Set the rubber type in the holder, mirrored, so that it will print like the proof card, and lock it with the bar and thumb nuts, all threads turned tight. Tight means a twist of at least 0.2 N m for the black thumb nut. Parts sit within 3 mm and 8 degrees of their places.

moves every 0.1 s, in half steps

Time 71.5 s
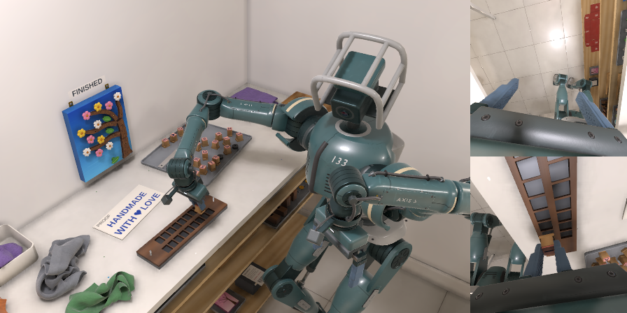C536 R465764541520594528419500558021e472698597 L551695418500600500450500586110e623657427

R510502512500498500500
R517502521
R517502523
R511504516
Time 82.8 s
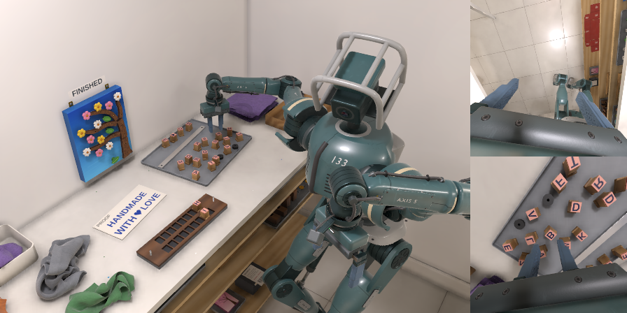C536 R472762657500600500412500453033e547716660 L551695418500600500450500586110e623657427

R507532576502482500500e508504500
R501534540
R499526516
R498516506
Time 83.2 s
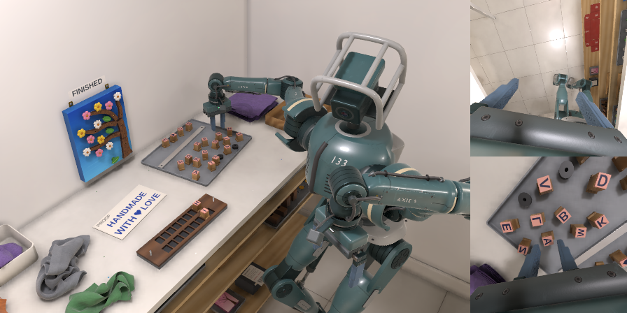C536 R473768668500600500416500446033e548716660 L551695418500600500450500586110e623657427

R500508502500500500500
hold
hold
R500510498500498500500
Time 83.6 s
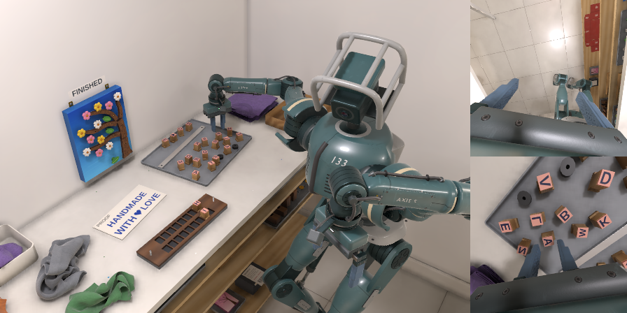C536 R473769668500600500416500446033e548716660 L551695418500600500450500586110e623657427

R502522498
R502536500500498500500
R502540500
R500532500e500510498
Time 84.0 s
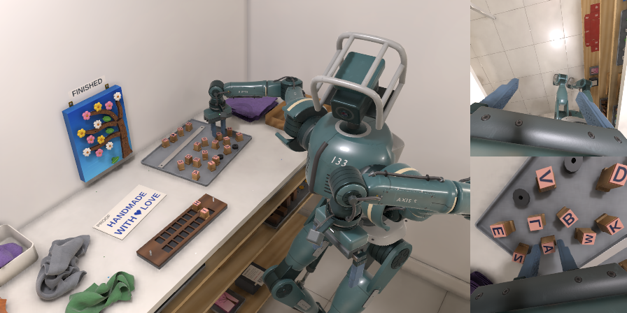C536 R474776668500600500417500445033e548717660 L551695418500600500450500586110e623657427

R500520500
hold
hold
hold
R500500500500500500480
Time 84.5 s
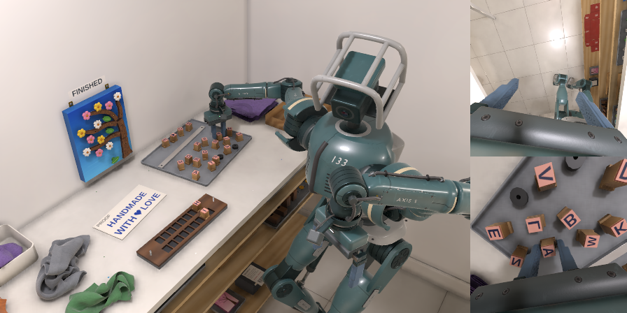C536 R474778668500600500417500445033e548718660 L551695418500600500450500586110e623657427

hold
hold
hold
hold
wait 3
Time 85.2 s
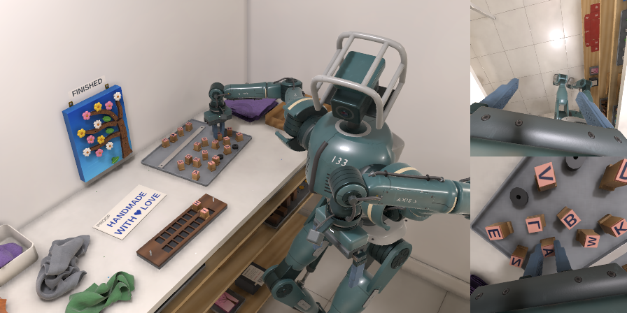C536 R474778668500600500417500445021e548718660 L551695418500600500450500586110e623657427

R500482500
R500462500
R500440496e500490502
R498430486500502500500e498496500
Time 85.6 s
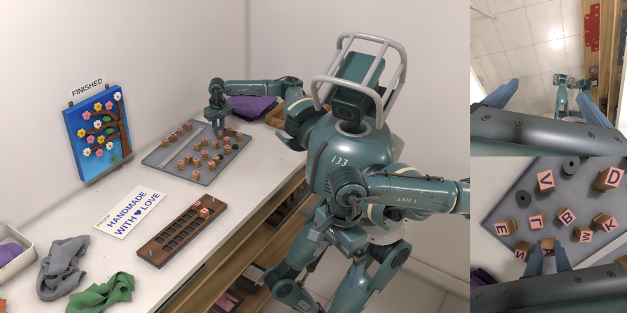C536 R474773668500600500417500445021e548716660 L551695418500600500450500586110e623657427

R495438458500506500500
R490452428500514500500
R485470398500526500500
R480482377498536500500e464500499
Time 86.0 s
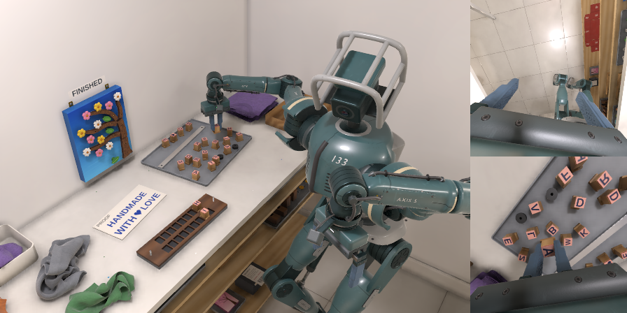C536 R472760654500600501411500454021e546715660 L551695418500600500450500586110e623656426

R480492369498540500500e454502498
R479496367498542500500e440496494
R481496367500544500500e434490492
R481498365498544500500
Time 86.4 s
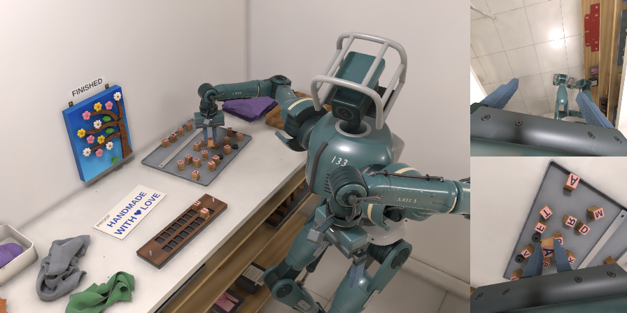C536 R467759626500600501402500483021e534714659 L551694418500600500450500586110e623657427

R479498365498542500500
R479496367498542500500
R481496367498542500500
R481498367498544500500
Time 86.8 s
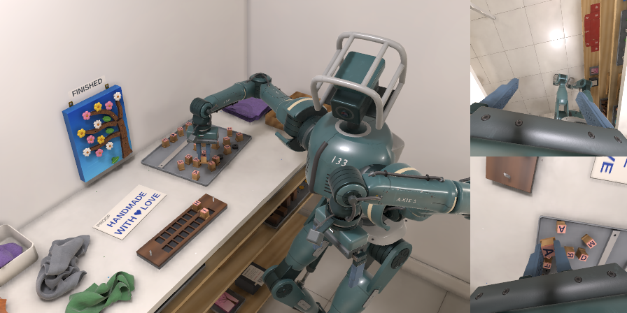C536 R463758598500600500401500513021e514708653 L551695418500600500450500586110e623657427

R479498365498544500500
R479498367500544500500
R479500367500542500500e403468411
R482506369498540500500
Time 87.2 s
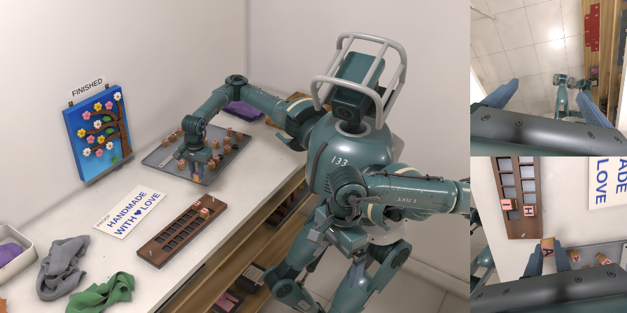C536 R460758569501600501410500543021e492702637 L551695418500600500450500586110e623657427

R482516385498532502500
R487530408498522500500
R490534446
R495532478
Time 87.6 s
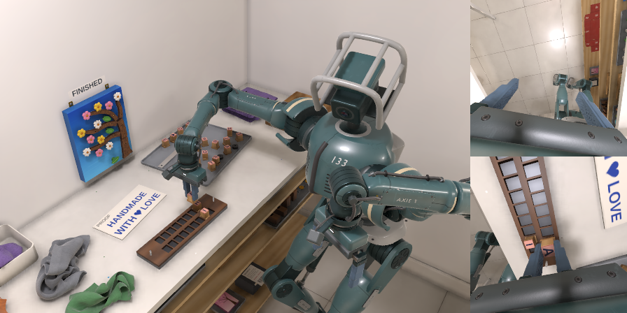C536 R457763549501600500418500557021e480701621 L551695418500600500450500586110e623657427

R498522494
R498512498500502502500
hold
R500500500500500500500
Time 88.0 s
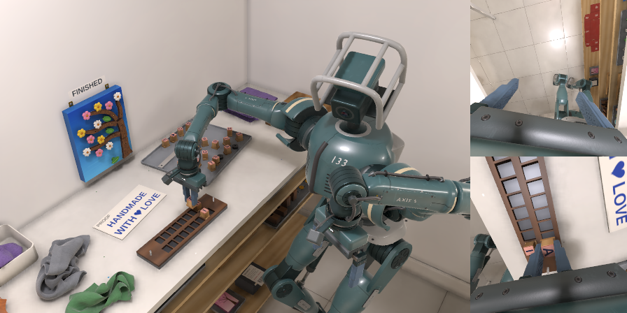C536 R456766549500600500418500558021e479702620 L551695418500600500450500586110e623657427

hold
hold
R502514502
R502526500500498500500
R500534500
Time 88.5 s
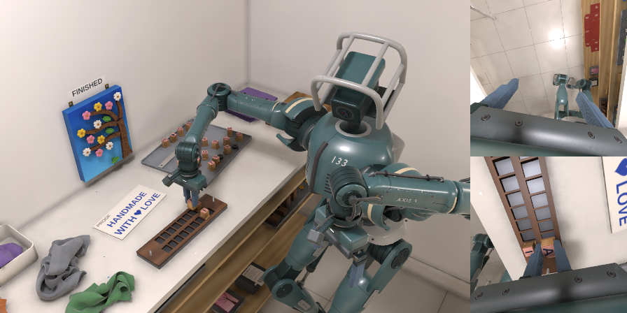C536 R457769549500600500418500557021e479703620 L551695418500600500450500586110e623657427

R500532500
R500526500
R498518500
R498514502
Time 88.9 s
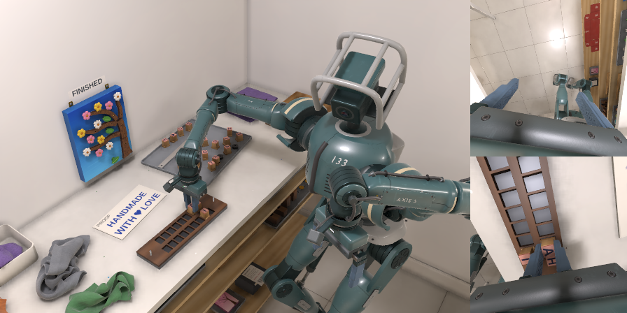C536 R457775549500600500418500557021e479705619 L551695418500600500450500586110e623657427

R498512502
R500508502
hold
hold
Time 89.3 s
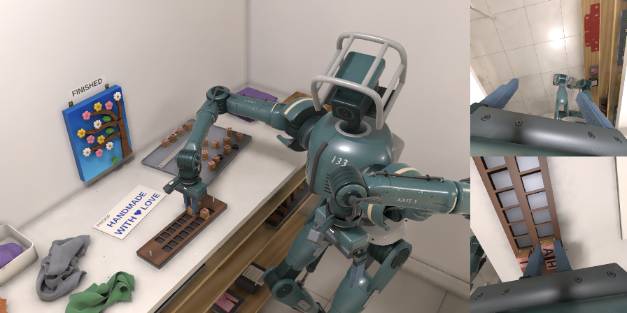C536 R456776549500600500418500557021e479705619 L551695418500600500450500586110e623657427

hold
R500500502502500500512
hold
R498500498
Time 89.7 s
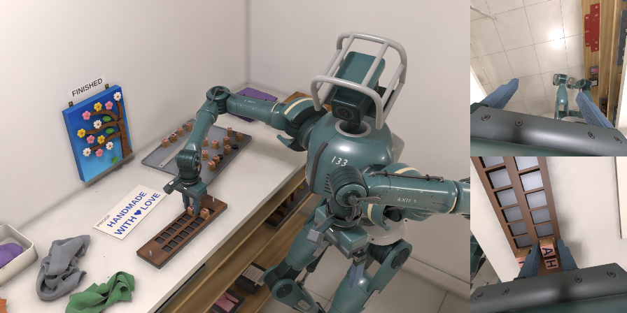C536 R456776549500600500418500557033e479705619 L551695418500600500450500586110e623657427

hold
R500492498
R502476500
R502458506
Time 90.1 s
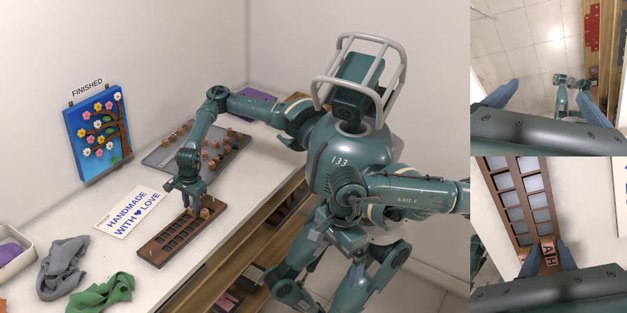C536 R457773549500600500418500557033e479704619 L551695418500600500450500586110e623657427

R505448518
R507448542500506500500
R516458573500512500500
R521472601500518500500
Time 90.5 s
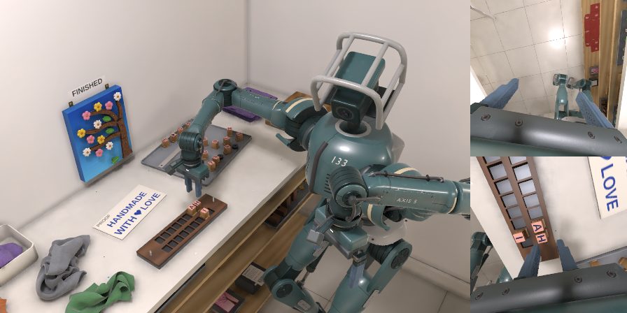C536 R459763560500600500421500562033e484702628 L551695418500600500450500586110e623657427

R526484617500524500500
R528494625500528500500
R528498625500530498500
R528498625500530498500
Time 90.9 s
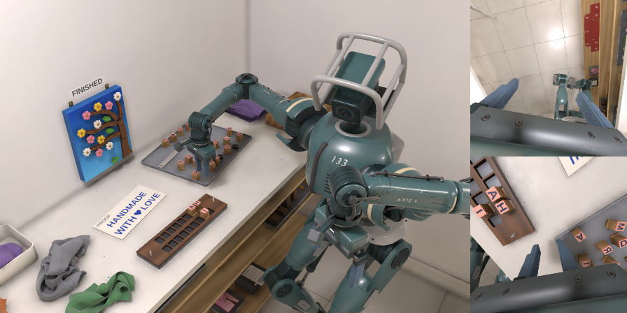C536 R465762586500600499436500577033e504706647 L551695418500600500450500586110e623657427

R528498625500528500500e612530558
R528500627502528500500e610532546
R528500625502530498500e605532534
R528498625502530498500
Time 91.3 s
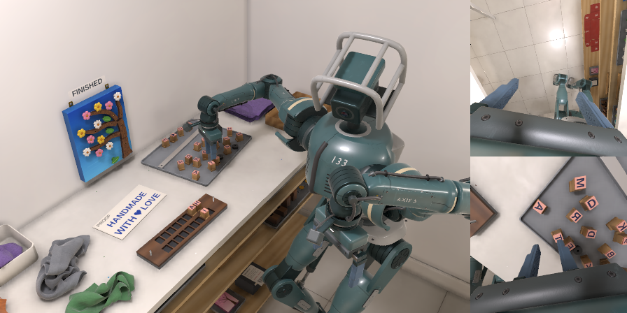C536 R471761613500600500453500589033e528712658 L551694418500600500450500586110e623657427

R528498625500528500500
R528498627500528500500
R528498625502530500500e576514503
R528498625502530500500e566510500
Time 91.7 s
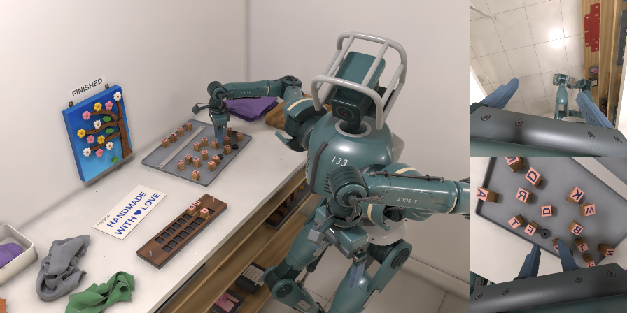C536 R477761640500600500473500596033e547716660 L551695418500600500450500586110e623657427

R528498625500530500500e556486500
R528500627500528500500
R526504625502528500500
R524514613502524500500
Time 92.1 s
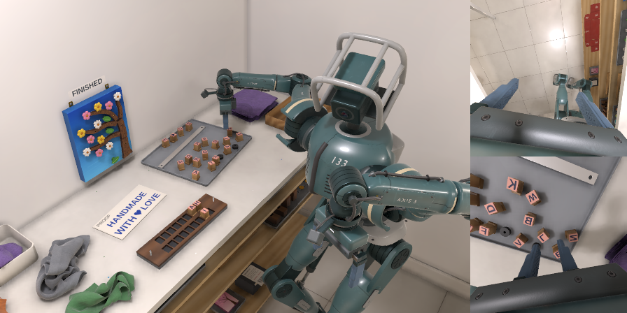C536 R482761666500600499494501600033e557713660 L551695418500600500450500586110e623657427

R519526591502516500500e510506498
R514534564
R505534534502502500500
R502526512
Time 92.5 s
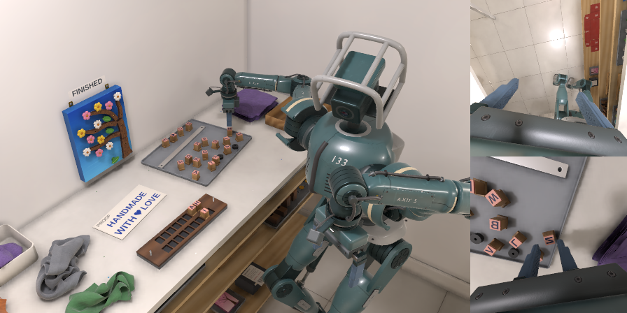C536 R485768678500600500499500600033e558714660 L551695418500600500450500586110e623657427

R500514502
R500506500500500500500
hold
hold
hold
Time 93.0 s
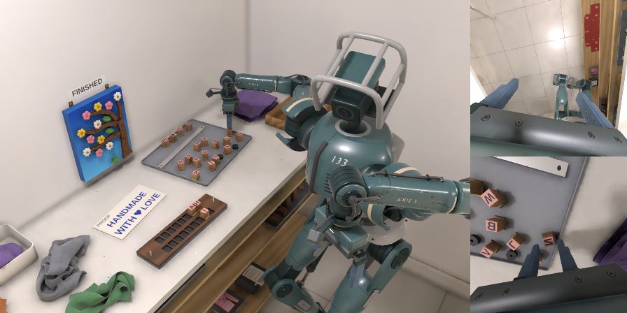C536 R485769678500600500499500600033e558715660 L551695418500600500450500586110e623657427

R500510500500498500500
R500522500
R500534500500498500500
R500540498e500516498
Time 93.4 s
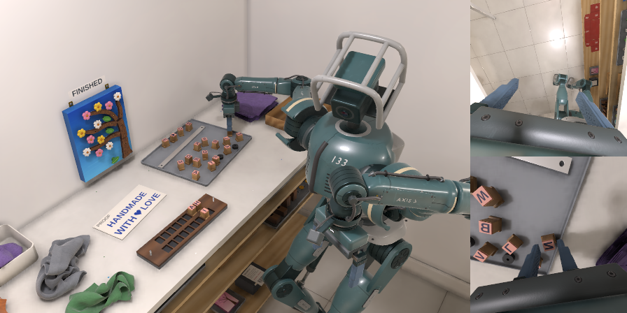C536 R485774678500600500498500600033e558715659 L551695418500600500450500586110e623657427

R500532498
R500520500
hold
hold
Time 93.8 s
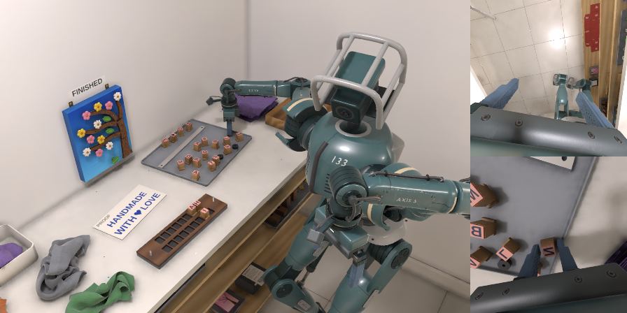C536 R485778678500600500498500600033e558717659 L551695418500600500450500586110e623657427

R500500500
R500500500500500500480
hold
hold
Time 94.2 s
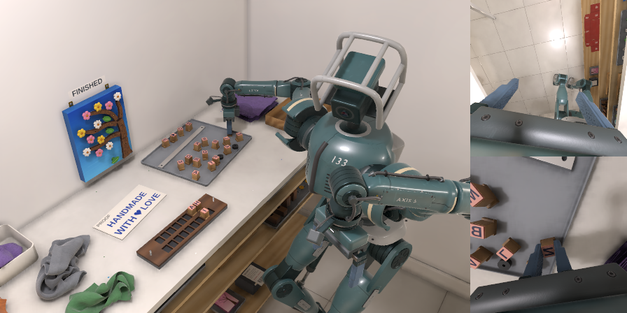C536 R485778678500600500498500600021e558717659 L551695418500600500450500586110e623657427

hold
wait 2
R500482500
R500460500
R500440496500500500490
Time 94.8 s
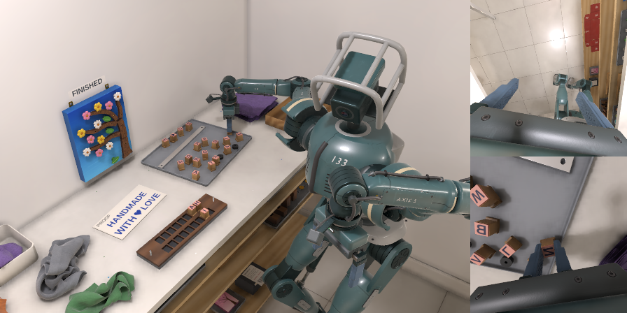C536 R485775678500600500498500600021e558716659 L551695418500600500450500586110e623657427

R497430484e498486502
R489438456500496500500e494490502
R481454425500490500500e492492502
R474470395500482500500e482494503
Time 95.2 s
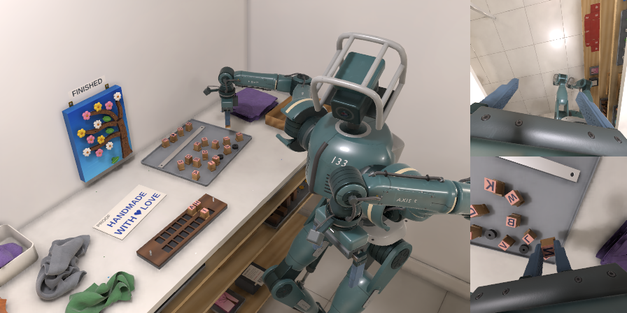C536 R483762669500600500495500600020e557713660 L551695418500600500450500586110e623657427

R470482377500474500500e472498503
R468492369498472500500e458500503
R467498365498470500500e444498502
R467498363498470500500e432494500
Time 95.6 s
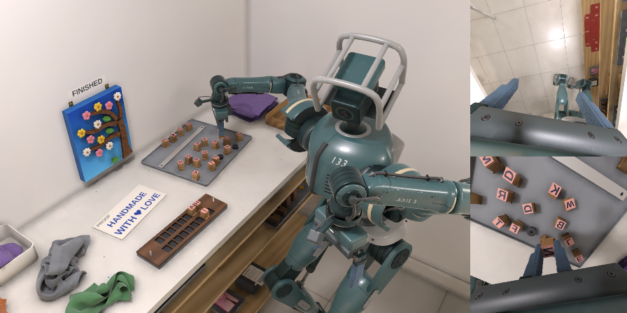C536 R476759642500600501475499597020e549713660 L551695418500600500450500586110e623657427

R467496365500470500500e420492497
R467498365500470500500e408492491
R466498367498472500500
R468498367498472500500
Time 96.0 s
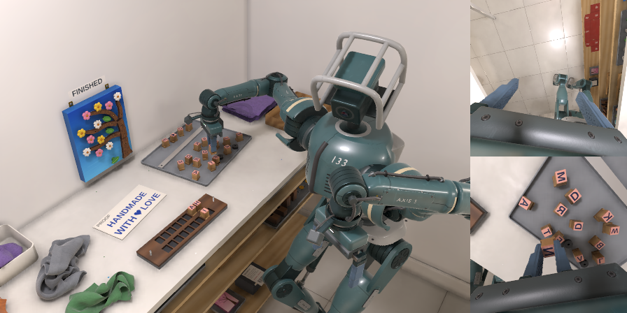C536 R470759614500600501455499589020e530710658 L551695418500600500450500586110e623657427

R467496365498470500500
R467496365500470500500
R468496367500470500500
R467498365498470500500
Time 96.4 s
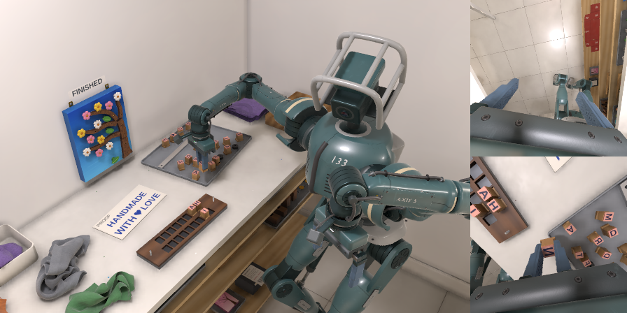C536 R464758589500600501438499579020e504706647 L551695418500600500450500586110e623657427

R468498367498472500500
R468500367498472500500e405482399
R468504369500472502500e416478395
R472516383500478502500e433492400
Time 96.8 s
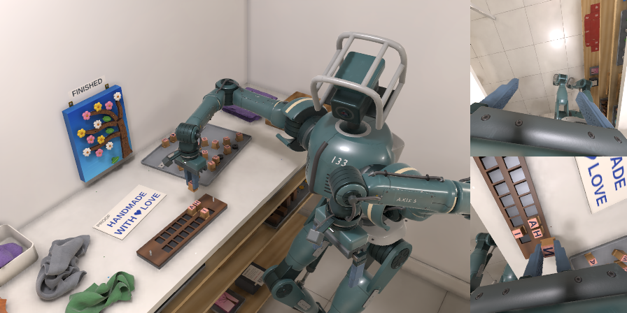C536 R456758557500600501422500562020e484702627 L551695418500600500450500586110e623657427

R479530407498486502500e453506420
R486536444498494500500e474510451
R491532476e489510478
R496522494e498508496
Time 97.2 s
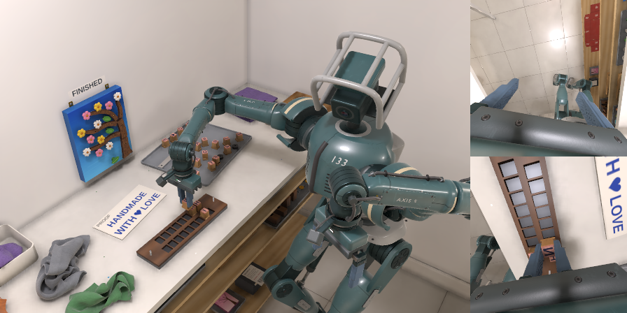C536 R453764544500600500418500557020e477704614 L551695418500600500450500586110e623657427

R500512498e500500500
R500504500
hold
hold
hold
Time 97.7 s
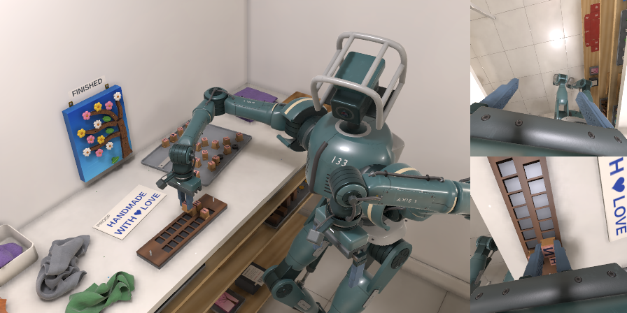C536 R453766543500600500418500557020e477704614 L551695418500600500450500586110e623657427

R498514500
R496528500
R498534500
R498532500
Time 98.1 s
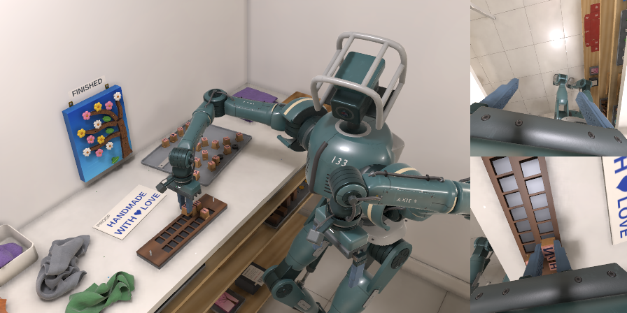C536 R452771543500600500418500557020e476705614 L551695418500600500450500586110e623657427

R500526500
R500520500
R498514500
R498514502
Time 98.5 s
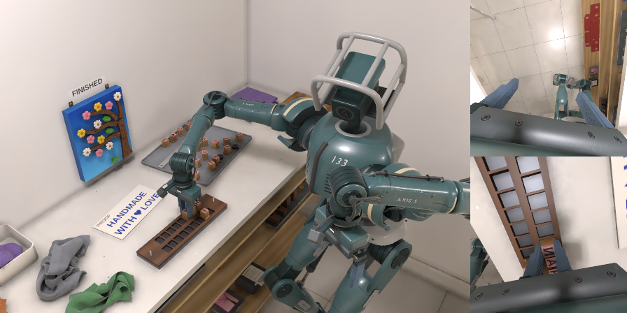C536 R452775543500600500418500557020e476707613 L551695418500600500450500586110e623657427

hold
hold
hold
R498500502500500502512
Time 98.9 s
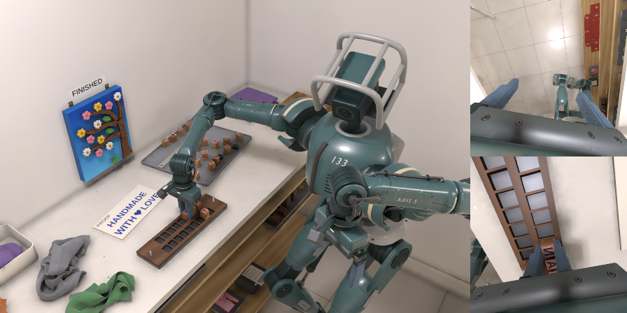C536 R452776543501600500418501557020e476708613 L551695418500600500450500586110e623657427

hold
hold
hold
R500490500
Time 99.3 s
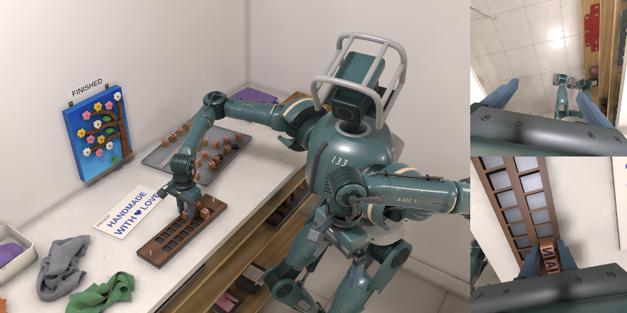C536 R452776543500600500418500557032e476708614 L551695418500600500450500586110e623657427

R500476500
R500460504
R503448516500502498500
R503448542500508500500
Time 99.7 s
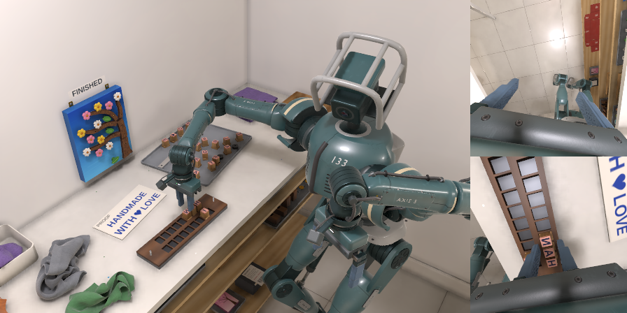C536 R452767546500600500419500558032e477705616 L551695418500600500450500586110e623657427

R506458574500518500500
R509472602500526500500
R512484618500532498500
R512492626500534500500
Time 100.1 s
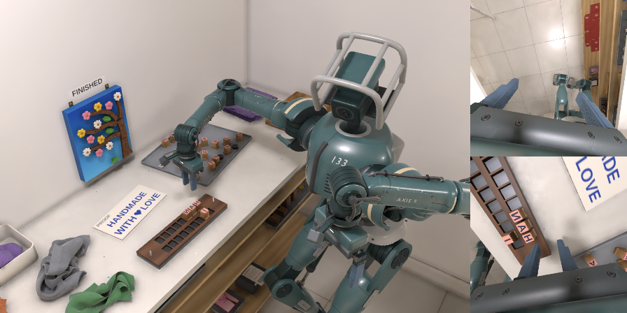C536 R454762568500600499432500573032e487704632 L551695418500600500450500586110e623657427

R512496628502534500500
R514498628502534498500
R514498628500534498500
R512496626500534500500
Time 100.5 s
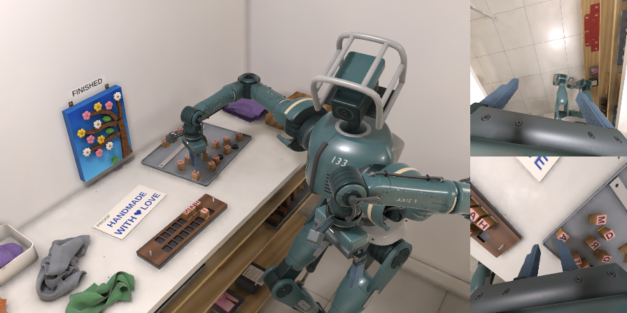C536 R457761595500600499452501588032e506706649 L551695418500600501450500586110e623657427

R512496628502536500500e590514545
R512500628502536500500e585516537
R512504628500534500500e579514529
R512514616500530500500e565508520
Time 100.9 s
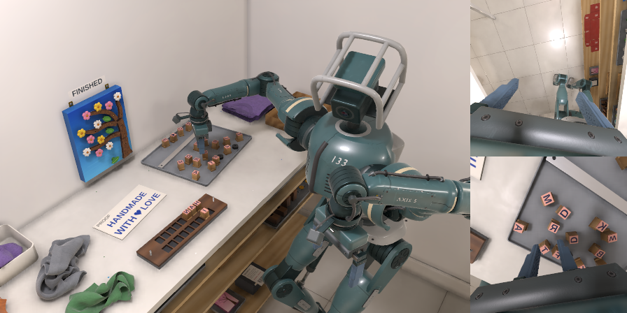C536 R460761622500600499476500597032e524709657 L551694418500600500450500586110e623657427

R511526598502524500500e553506514
R506532568502514500500e530504507
R503532536
R500526514
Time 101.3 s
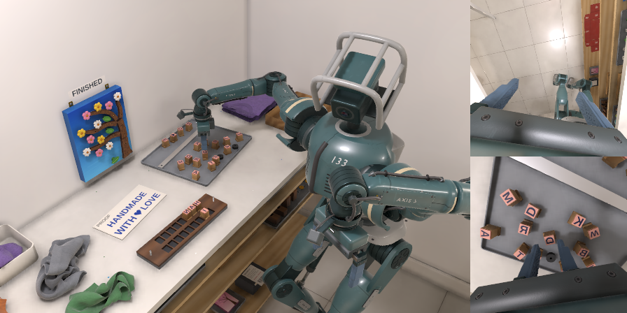C536 R461768634500600500485500599032e532710659 L551695418500600500450500586110e623657427

R500516504500500500500
hold
R500502500
hold
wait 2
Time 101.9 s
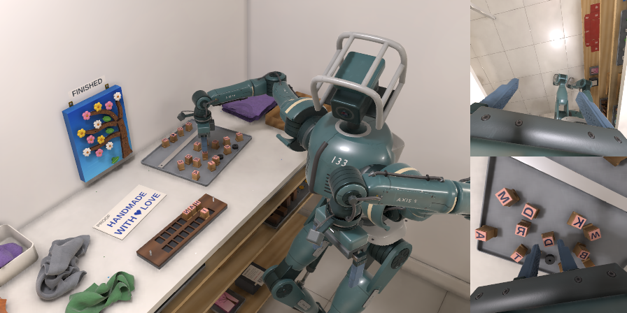C536 R461769634500600500485500599032e532710659 L551695418500600500450500586110e623657427

R500510498
R500522498
R500534500
R500538500
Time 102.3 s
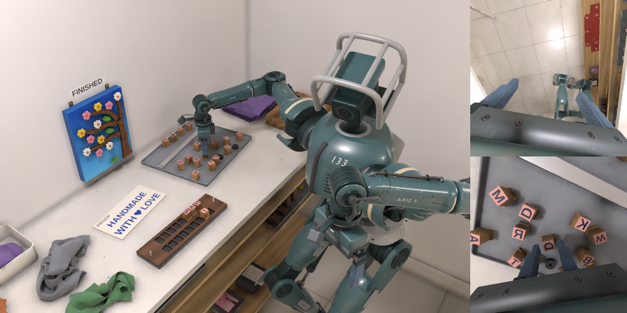C536 R461774634500600500485500599032e532710659 L551695418500600500450500586110e623657427

R500530500
R500520500
hold
hold
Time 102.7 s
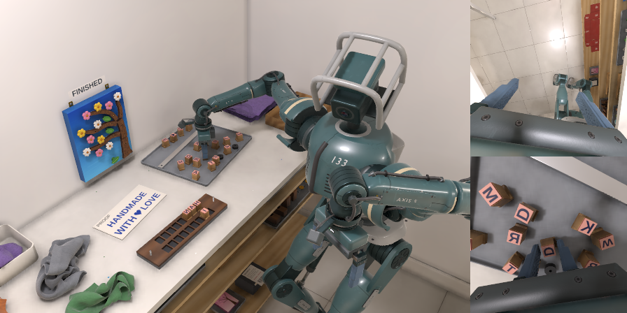C536 R461778634500600500485500599032e531709659 L551695418500600500450500586110e623657427

R500500500
R500500500500500500480
hold
hold
hold
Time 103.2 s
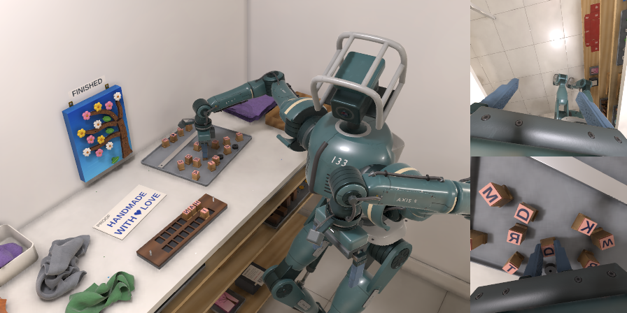C536 R461778634500600500485500599021e531709659 L551695418500600500450500586110e623657427

hold
hold
R500484500
R500466500
R500444498e508504502
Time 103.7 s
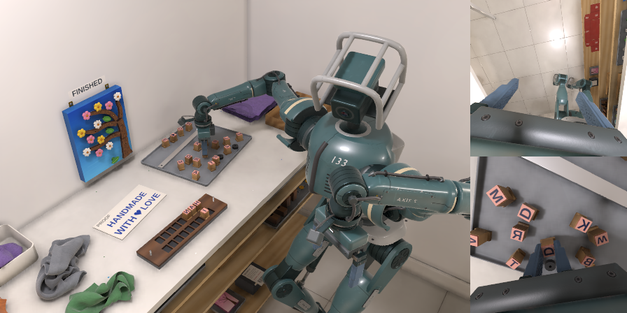C536 R461773634500600500485500599021e532709659 L551695418500600500450500586110e623657427

R500434490e502510500
R497438468500496500500
R492452440500490498500
R487466408500480498500
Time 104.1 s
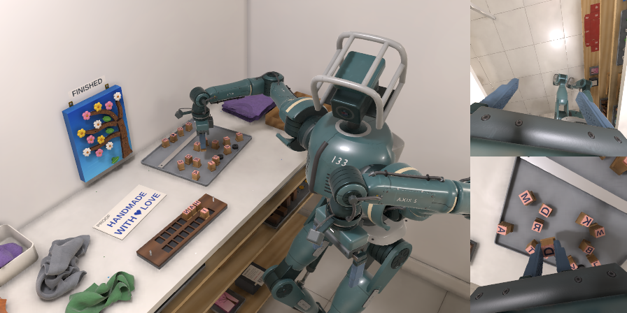C536 R460761625500600500480500598021e529710658 L551695418500600500450500586110e623657427

R484478388500472500500
R484488376500468500500
R484494372500468500500
R484498372500468500500
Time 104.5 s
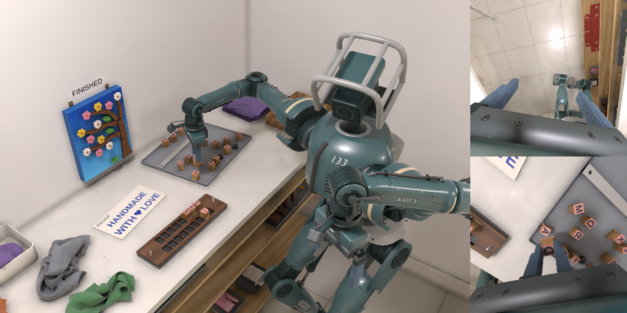C536 R457759599500600501458500591021e513707652 L551695418500600500450500586110e623657427

R484496374498466500500
R484496374498466500500
R484496374500468500500
R484496372500468500500e417484417
